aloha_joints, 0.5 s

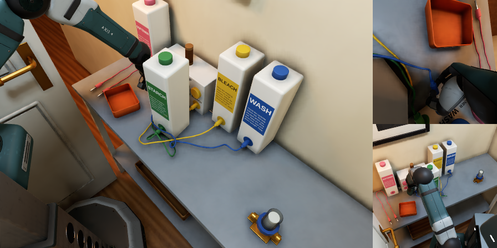R joints 61 50 95 19 -111, 305 -528 32, -29 -65 -71, 60 45 -66, 4, tips 19 33 106, 18 58 108, 7 46 62. Torso joints 705. Base. Camera -374 -441 760, 58 -14 -80, -25 -97 -1
[1.072, 0.874, 1.659, 0.326, -1.936, 0.04, 0.019, 0.033, 0.106, 0.018, 0.058, 0.108, 0.007, 0.046, 0.062, 0.705, 0.000, 0.000, 0.000]

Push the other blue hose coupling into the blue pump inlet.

[1.074, 0.885, 1.636, 0.338, -1.938, 0.00, 0.019, 0.041, 0.102, 0.020, 0.047, 0.102, 0.007, 0.046, 0.063, 0.705, 0.000, 0.000, 0.000]
